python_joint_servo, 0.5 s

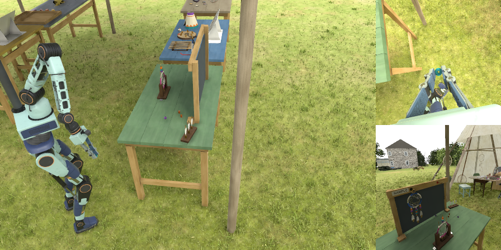R joints 41 35 -32 135 97 27 57, 215 -373 175, 27 -20 -94, -60 -80 0, 21. Torso joints 418. Base. Camera 77 -1764 1360, 39 68 -62, 85 -52 -5
arm.servo_j([0.721, 0.607, -0.564, 2.350, 1.696, 0.474, 0.995])
arm.gripper.move(0.021)
torso.move(0.418)
base.move(0.000, 0.000, 0.000)

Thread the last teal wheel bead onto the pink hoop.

arm.servo_j([0.721, 0.608, -0.563, 2.348, 1.695, 0.474, 0.998])
arm.gripper.move(0.015)
base.move(-0.007, 0.014, 0.000)
